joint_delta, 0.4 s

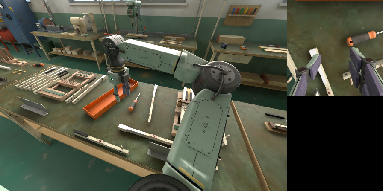R joints 19 112 -77 103 -64 97 13, 594 279 173, -1 0 -100, 97 -26 -1, 52. Torso joints 601. Base. Camera 236 29 539, 71 26 -66, 34 -94 0

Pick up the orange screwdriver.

R485477410385448463882500 B500500500
